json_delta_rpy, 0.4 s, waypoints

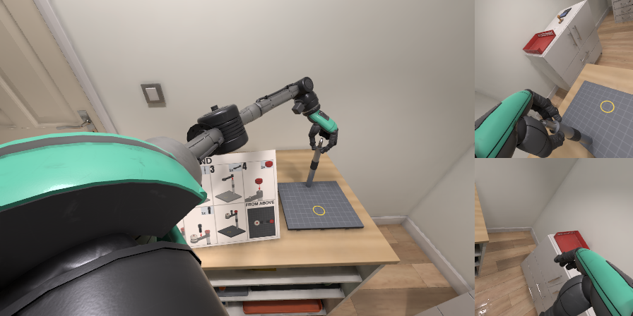R 386 -299 388, 0 0 -100, 100 0 0, 96, tips 15 -12 123, 21 106 124, 4 106 125, -13 107 122, -28 104 102. L 627 310 213, -1 0 -100, -42 91 0, 14, tips 16 -32 124, 24 -60 125, 6 -60 125, -10 -42 56, -22 -42 51. Base. Head 52 36. Camera 78 69 592, 47 63 -61, 78 -62 -4

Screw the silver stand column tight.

{"right": {"position": {"x": -0.8, "y": 0.3, "z": 0.1}, "rotation": {"roll": 0.0, "pitch": -0.1, "yaw": 0.0}}, "left": {"position": {"x": 0.4, "y": -0.4, "z": 0.2}, "rotation": {"roll": 0.2, "pitch": 0.1, "yaw": -2.5}, "grip": 0.01, "thumb": {"thumb_x": -0.1, "thumb_y": -15.6, "thumb_z": -5.1}, "index": {"index_x": -1.2, "index_y": 5.5, "index_z": -1.6}, "middle": {"middle_x": -0.3, "middle_y": 8.6, "middle_z": -3.5}, "ring": {"ring_x": -0.1, "ring_y": 0.3, "ring_z": 0.0}, "little": {"little_x": 0.3, "little_y": 0.0, "little_z": -0.1}}, "base": {"forward": -0.1, "left": 0.0, "turn_left": 0.0}, "head": {"pan": -0.3, "tilt": 0.0}}
